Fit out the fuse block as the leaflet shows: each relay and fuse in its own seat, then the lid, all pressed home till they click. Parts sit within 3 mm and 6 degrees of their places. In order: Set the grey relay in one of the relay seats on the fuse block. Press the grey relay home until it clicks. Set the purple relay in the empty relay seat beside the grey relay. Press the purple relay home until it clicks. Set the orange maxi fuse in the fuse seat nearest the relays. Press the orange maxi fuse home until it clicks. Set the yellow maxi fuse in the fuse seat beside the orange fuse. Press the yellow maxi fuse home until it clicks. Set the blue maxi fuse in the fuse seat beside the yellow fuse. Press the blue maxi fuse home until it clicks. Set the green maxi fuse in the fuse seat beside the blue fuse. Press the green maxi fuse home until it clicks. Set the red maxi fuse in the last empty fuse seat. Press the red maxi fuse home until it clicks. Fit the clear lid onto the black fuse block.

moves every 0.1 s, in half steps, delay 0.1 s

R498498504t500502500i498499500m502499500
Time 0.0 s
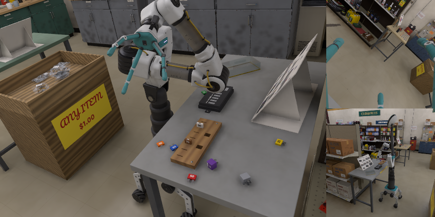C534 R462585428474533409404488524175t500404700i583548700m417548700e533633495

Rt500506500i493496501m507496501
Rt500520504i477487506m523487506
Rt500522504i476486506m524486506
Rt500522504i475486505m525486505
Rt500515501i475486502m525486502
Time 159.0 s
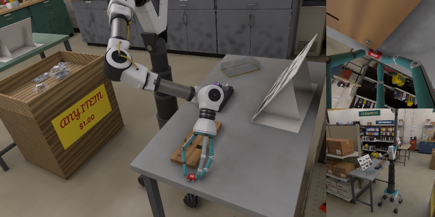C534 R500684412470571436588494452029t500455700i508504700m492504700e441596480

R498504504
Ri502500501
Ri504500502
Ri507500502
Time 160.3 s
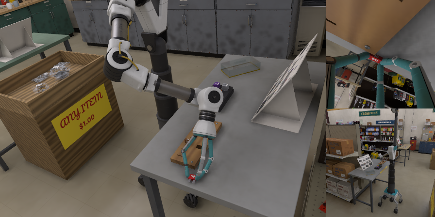C534 R500686412470571436588495452019t500466700i503503697m492504700e441597481

Rt500518496i493484495
Rt500519496i494482496
hold
hold
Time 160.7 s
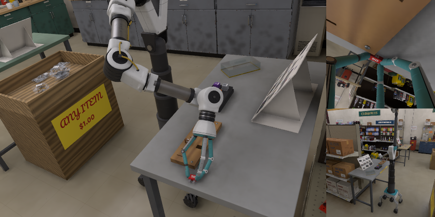C534 R500686412470571436588495452018t500468699i503504699m492504700e441597481

hold
R501478510504500498500
R504458522507500493500
R513436549519502488500
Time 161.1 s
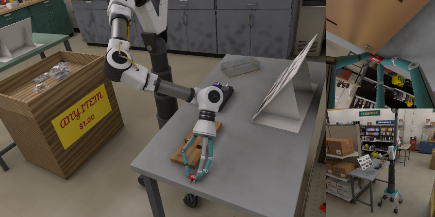C534 R500686413470571437588494452018t500468699i503504699m492504700e441597480

R520424576530502481500
R530424603542502474500e450442483
R534428623549502469500e446440485
R538438635553502467500e449444489
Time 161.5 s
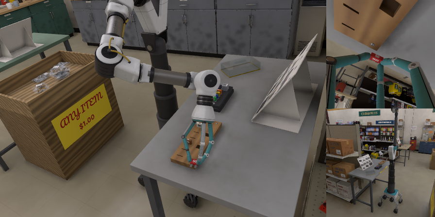C534 R504675425478583449587493450018t500468699i503504700m492504700e434591478

R540446641557502466500e451450493
R541456645559502466500
R543462644561502466500
R543468646561502466500
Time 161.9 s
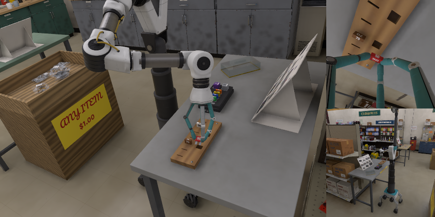C534 R510669444492596472585492448018t500468699i503504700m492504700e427582477

R543474646563502466500
R541480647563502468500
R541486647565502467500
R543492646565502467500
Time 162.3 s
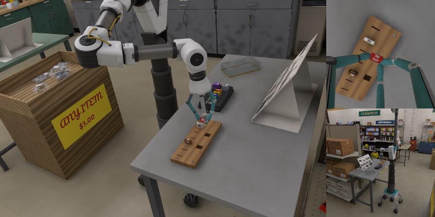C534 R518666471511599507583495445018t500468699i503504700m492504700e421578477

R543498646565502467500
R545506646563502468500
R543514644563504468500
R539524629556504472500e501528508
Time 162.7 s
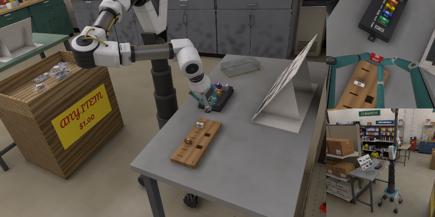C534 R526665496527588538582500443018t500468699i503504700m492504700e418578478

R533530609548502477500
R524532578534502482500
R515532551
R507522527512500495500
